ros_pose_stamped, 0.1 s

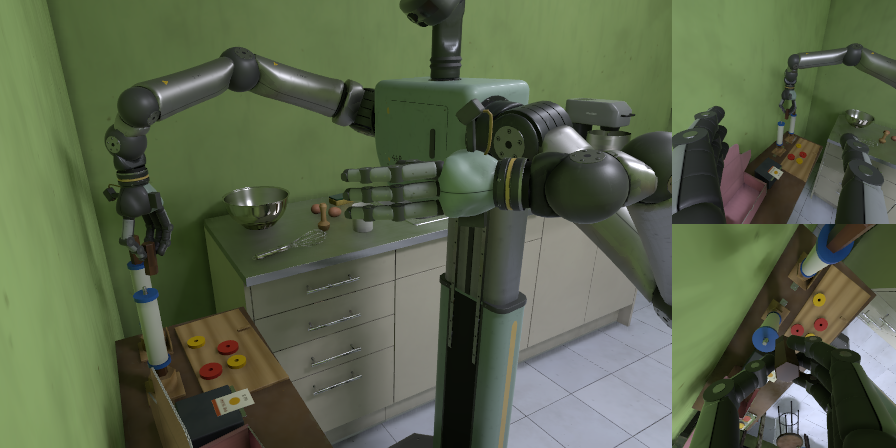R 667 -237 343, 0 0 -100, -82 -58 0, 19, tips 0 -17 144, 23 12 145, 0 20 147, -23 13 145. L 433 286 569, 46 -88 -7, -89 -47 0, 126, tips 0 76 145, 23 -74 147, 0 -74 147, -23 -74 147. Base. Camera 788 753 728, -48 -80 -35, -85 53 -4
right_pose: {position: {x: 0.6670, y: -0.2370, z: 0.3433}, orientation: {x: -0.888, y: 0.461, z: 0.002, w: 0.001}}
right_gripper: {position: 0.0195}
right_thumb: {thumb_x: 0.0000, thumb_y: -0.0173, thumb_z: 0.1439}
right_index: {index_x: 0.0230, index_y: 0.0124, index_z: 0.1449}
right_middle: {middle_x: 0.0000, middle_y: 0.0199, middle_z: 0.1471}
right_ring: {ring_x: -0.0230, ring_y: 0.0132, ring_z: 0.1450}
left_pose: {position: {x: 0.4334, y: 0.2856, z: 0.5690}, orientation: {x: 0.627, y: -0.377, z: 0.583, w: 0.354}}
left_gripper: {position: 0.1261}
left_thumb: {thumb_x: 0.0000, thumb_y: 0.0758, thumb_z: 0.1449}
left_index: {index_x: 0.0230, index_y: -0.0741, index_z: 0.1465}
left_middle: {middle_x: 0.0000, middle_y: -0.0741, middle_z: 0.1465}
left_ring: {ring_x: -0.0230, ring_y: -0.0741, ring_z: 0.1465}
base: {forward: 0.0000, left: 0.0000, turn_left: 0.000}

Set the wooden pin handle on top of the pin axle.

right_pose: {position: {x: 0.6884, y: -0.2160, z: 0.3388}, orientation: {x: -0.913, y: 0.408, z: -0.002, w: 0.002}}
right_gripper: {position: 0.0047}
right_thumb: {thumb_x: 0.0000, thumb_y: -0.0121, thumb_z: 0.1415}
right_index: {index_x: 0.0230, index_y: 0.0131, index_z: 0.1449}
right_middle: {middle_x: 0.0000, middle_y: 0.0106, middle_z: 0.1444}
right_ring: {ring_x: -0.0230, ring_y: 0.0136, ring_z: 0.1448}
left_pose: {position: {x: 0.4330, y: 0.2859, z: 0.5691}, orientation: {x: 0.626, y: -0.378, z: 0.583, w: 0.353}}
